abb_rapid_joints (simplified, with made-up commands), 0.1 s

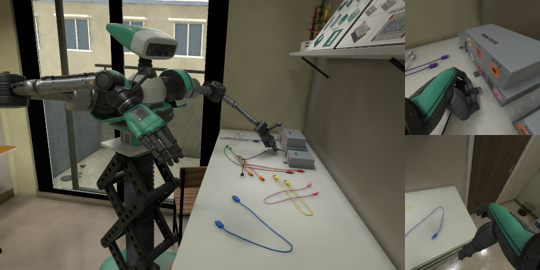R joints 68 106 -51 127 94 -54 57, 417 -336 321, 15 44 -88, 94 -34 -1, 96, tips 15 -12 123, 21 106 124, 4 106 125, -13 107 122, -28 104 102. L joints 64 83 -96 74 39 -51 145, 414 718 18, 47 16 -87, 33 -95 0, 4, tips 18 -33 106, 19 -60 108, 6 -44 66, -10 -42 58, -22 -41 53. Torso joints 341. Base. Camera 851 -860 568, -50 81 -29, 84 54 5
T_ROB_R: MoveAbsJ [67.7,105.9,-51.3,127.3,93.8,-53.9,56.7], v10, fine, tool0;
T_ROB_R: g_MoveTo 96.0;
T_ROB_R: Set_thumb [15.0,-12.0,123.1];
T_ROB_R: Set_index [21.1,105.6,124.2];
T_ROB_R: Set_middle [4.0,106.3,125.3];
T_ROB_R: Set_ring [-12.5,106.7,121.6];
T_ROB_R: Set_little [-28.1,104.4,102.2];
T_ROB_L: MoveAbsJ [64.4,82.6,-96.3,74.4,38.8,-50.9,145.3], v10, fine, tool0;
T_ROB_L: g_MoveTo 3.9;
T_ROB_L: Set_thumb [17.9,-32.8,106.2];
T_ROB_L: Set_index [18.6,-59.6,107.9];
T_ROB_L: Set_middle [6.4,-43.9,65.5];
T_ROB_L: Set_ring [-9.7,-42.3,58.2];
T_ROB_L: Set_little [-21.5,-40.7,52.9];
Set_torso [341.3];
Set_base [0.0,0.0,0.0];

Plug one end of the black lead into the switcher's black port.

T_ROB_R: MoveAbsJ [67.6,105.9,-51.3,127.3,93.7,-54.0,56.7], v10, fine, tool0;
T_ROB_L: MoveAbsJ [64.4,82.5,-96.2,74.5,38.8,-51.3,145.6], v20, fine, tool0;
T_ROB_L: g_MoveTo 0.1;
T_ROB_L: Set_thumb [18.0,-34.5,105.5];
T_ROB_L: Set_index [18.6,-56.6,105.9];
T_ROB_L: Set_middle [6.3,-43.9,66.0];
T_ROB_L: Set_ring [-9.8,-42.3,58.6];
T_ROB_L: Set_little [-21.3,-40.7,52.8];
